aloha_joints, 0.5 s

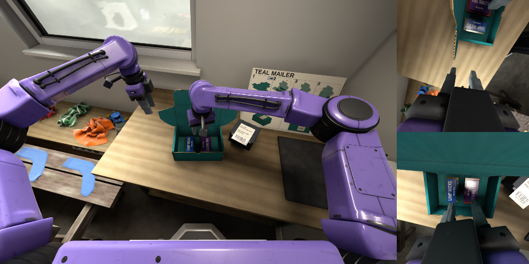R joints 101 21 81 94 -59 -95 88, 510 -7 156, 15 4 -99, 24 -97 0, 39. L joints 109 42 80 84 -35 -110 -13, 560 195 239, -1 -13 -99, -100 0 2, 33. Torso joints 726. Base. Head 0 52. Camera 126 0 635, 61 0 -79, 0 -100 0
[1.900, 0.738, 1.401, 1.469, -0.611, -1.919, -0.224, 0.35, 1.767, 0.361, 1.407, 1.638, -1.027, -1.659, 1.529, 0.42, 0.726, 0.000, 0.000, 0.000, -0.001, 0.908]

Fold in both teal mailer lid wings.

[1.900, 0.738, 1.401, 1.469, -0.612, -1.919, -0.223, 0.35, 1.761, 0.624, 1.508, 1.734, -0.893, -1.814, 1.009, 0.37, 0.726, 0.000, 0.000, 0.000, 0.000, 0.908]
